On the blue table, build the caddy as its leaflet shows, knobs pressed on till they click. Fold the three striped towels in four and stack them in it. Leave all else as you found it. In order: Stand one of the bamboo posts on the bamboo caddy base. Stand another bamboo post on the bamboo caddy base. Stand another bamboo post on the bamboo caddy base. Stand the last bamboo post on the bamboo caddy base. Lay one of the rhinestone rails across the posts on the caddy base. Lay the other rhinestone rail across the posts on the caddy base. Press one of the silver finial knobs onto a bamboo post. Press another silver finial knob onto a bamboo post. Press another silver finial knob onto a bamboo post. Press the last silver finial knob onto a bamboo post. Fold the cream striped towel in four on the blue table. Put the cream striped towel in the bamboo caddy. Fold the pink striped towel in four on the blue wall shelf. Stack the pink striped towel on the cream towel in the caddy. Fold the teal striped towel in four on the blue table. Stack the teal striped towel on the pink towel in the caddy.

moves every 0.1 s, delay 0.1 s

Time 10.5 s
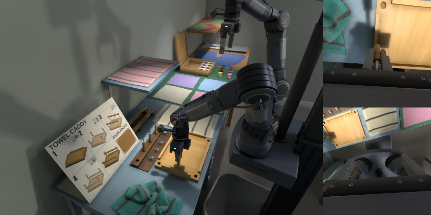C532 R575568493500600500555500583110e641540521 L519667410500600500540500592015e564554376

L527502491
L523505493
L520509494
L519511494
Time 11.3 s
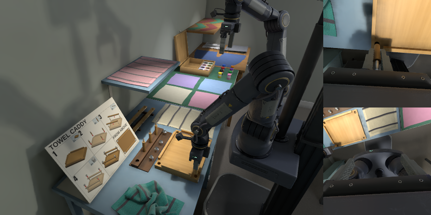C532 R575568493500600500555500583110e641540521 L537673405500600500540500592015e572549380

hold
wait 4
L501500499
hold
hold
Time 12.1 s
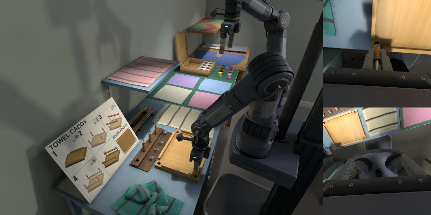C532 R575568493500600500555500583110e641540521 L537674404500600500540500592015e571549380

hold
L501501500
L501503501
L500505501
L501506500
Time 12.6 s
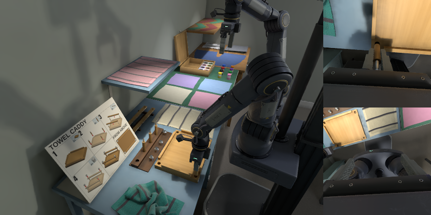C532 R575568493500600500555500583110e641540521 L537675404500600500540500592015e570550379

L501506500
L501506500
L501505500
L501505500
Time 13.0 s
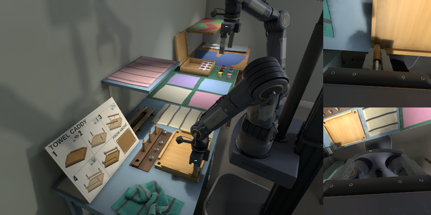C532 R575568493500600500555500583110e641540521 L537678404500600500540500592015e567552377

L501506500
L501506500
L501506501
L501505500e495506494
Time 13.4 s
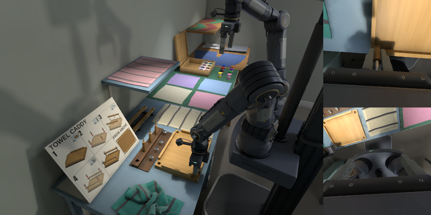C532 R575568493500600500555500583110e641540521 L537680404500600500540500592015e565554375

L501504500
L501502500
L501502500
hold
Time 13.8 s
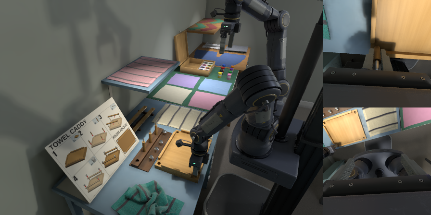C532 R575568493500600500555500583110e641540521 L537682404500600500540500592015e563556374

hold
L501503500
L501504500
L501506500
L501507500
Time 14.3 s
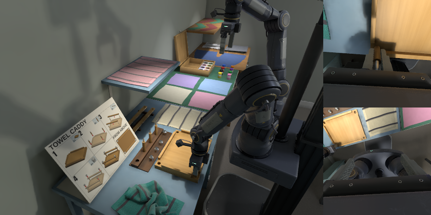C532 R575568493500600500555500583110e641540521 L537682405500600500540500592015e563556374

L501509500
hold
L501509500
hold
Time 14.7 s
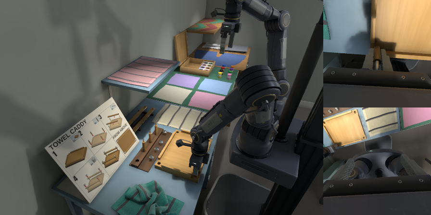C532 R575568493500600500555500583110e641540521 L537682405500600500540500592015e562556374

hold
L501505500
L501503500500500500510
L501500500500500500503
L501499500501500500517
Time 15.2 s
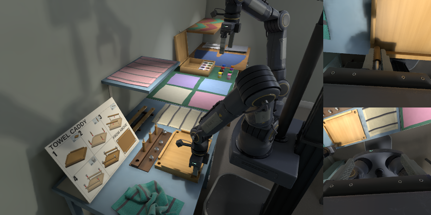C532 R575568493500600500555500583110e641540521 L537682405500600499540501592016e563556374

hold
L501498500500500500500
hold
hold
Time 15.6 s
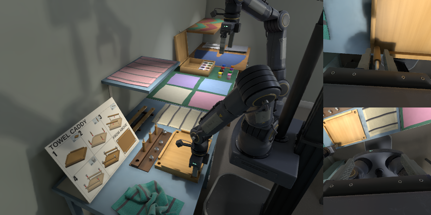C532 R575568493500600500555500583110e641540521 L537682405500600500540500592032e563556374

hold
L501499500500500500508
hold
L501498500
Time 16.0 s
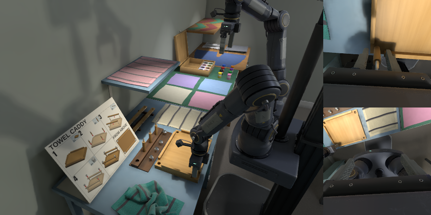C532 R575568493500600500555500583110e641540521 L537682405500600500540500592040e563556374

L501492500
L501483500
L501474500
L501469500
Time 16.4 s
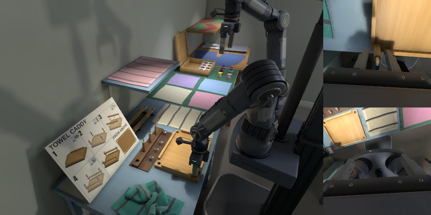C532 R575568493500600500555500583110e641540521 L537677404500600500540500592040e566553376

L502473500
L501480501
L501489501
hold
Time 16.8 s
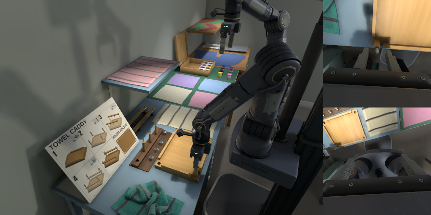C532 R575568493500600500555500583110e641540521 L537667405500600500540500592040e578545385

hold
L494496504
L486493509
L480492514
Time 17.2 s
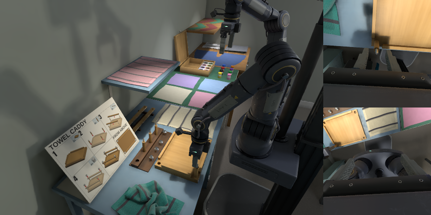C532 R575568493500600500555500583110e641540521 L535666406500600500540500592040e578544386

L475494516
L473496518e475518481
L471498520
L469499522
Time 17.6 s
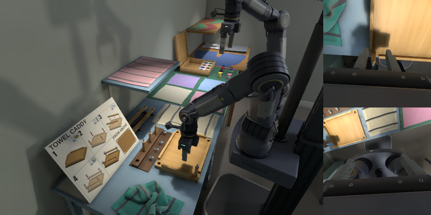C532 R575568493500600500555500583110e641540521 L524664413500600500540500592040e570549380

L467500523
L465500524
L464499524
L464499525e465525505
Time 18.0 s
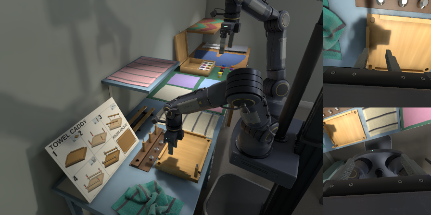C532 R575568493500600500555500583110e641540521 L509664423500600500540500592040e556559377

L463499526e466525508
L465499524e469523512
L466499524e472521515
L469499522e475520517
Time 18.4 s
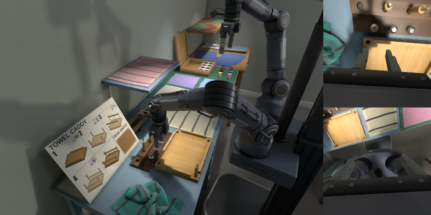C532 R575568493500600500555500583110e641540521 L493664433500600500540500592040e541569380

L471499520e478519517
L474499518
L478501516
L481507514
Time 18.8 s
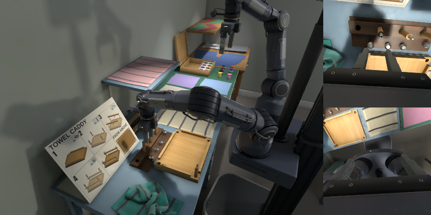C532 R575568493500600500555500583110e641540521 L480664441500600500540500592040e532577387

L485513511
L490519508
L495523504
L499525501
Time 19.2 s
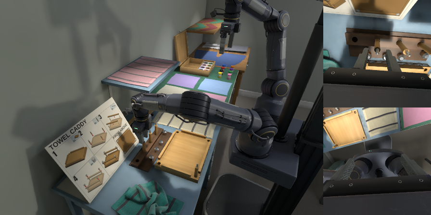C532 R575568493500600500555500583110e641540521 L474671445500600500540500592040e526584393

L501525501e492516501
L502520501
L501514500
L501507500
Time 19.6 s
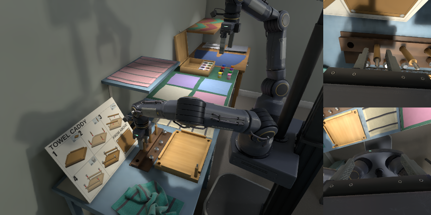C532 R575568493500600500555500583110e641540521 L474681446500600500540500592040e523590393

L501501500
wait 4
L501498500500500500460
hold
L501499500
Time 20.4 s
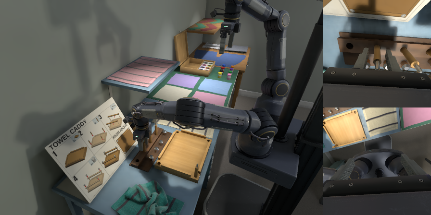C532 R575568493500600500555500583110e641540521 L474682446500600500540500592040e522591393

hold
hold
hold
hold
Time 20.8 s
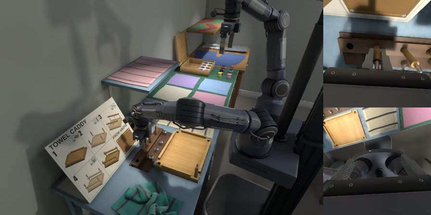C532 R575568493500600500555500583110e641540521 L474682445500600500540500592015e522591393

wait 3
L501494500
L501489500
L501484501
L503480500
L508476500
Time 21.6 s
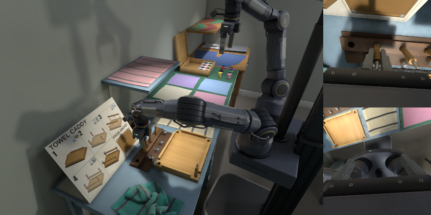C532 R575568493500600500555500583110e641540521 L474678446500600500540500592015e523589393

L514474500
L521480500e511485492
L526487500
L530494501
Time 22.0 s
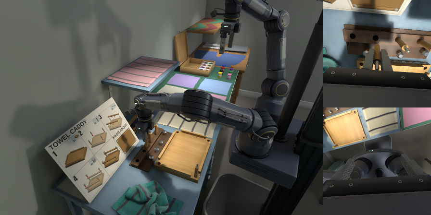C532 R575568493500600500555500583110e641540521 L479669446500600500540500592015e528581391

L534497504
L539499505
L542499506
L545499508e511486499
